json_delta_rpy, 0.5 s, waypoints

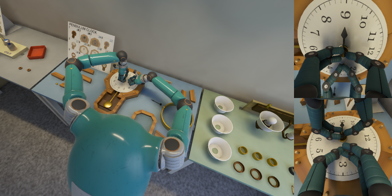R 541 198 63, 5 77 -64, 100 -6 0, 0, tips 0 -6 145, 12 6 146, -12 3 145. L 543 249 59, 1 0 -100, 100 -7 1, 6, tips 0 14 130, 12 -6 131, -12 -11 131. Base. Camera -109 -154 907, 55 16 -82, 38 -92 7

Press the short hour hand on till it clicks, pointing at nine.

{"right": {"position": {"x": -1.3, "y": 0.2, "z": -6.0}, "rotation": {"roll": -0.4, "pitch": 0.3, "yaw": 0.1}, "thumb": {"thumb_x": 0.0, "thumb_y": 1.5, "thumb_z": -0.7}, "index": {"index_x": 0.0, "index_y": 0.0, "index_z": -0.4}, "middle": {"middle_x": 0.0, "middle_y": -0.3, "middle_z": 0.5}}, "left": {"position": {"x": 0.2, "y": 0.5, "z": -9.3}, "rotation": {"roll": 0.0, "pitch": 0.1, "yaw": 0.0}, "grip": 0.00, "thumb": {"thumb_x": 0.0, "thumb_y": -6.0, "thumb_z": -3.0}, "index": {"index_x": 0.0, "index_y": 2.0, "index_z": -0.1}, "middle": {"middle_x": 0.0, "middle_y": 8.0, "middle_z": -5.8}}, "base": {"forward": 0.0, "left": 0.1, "turn_left": 0.0}}
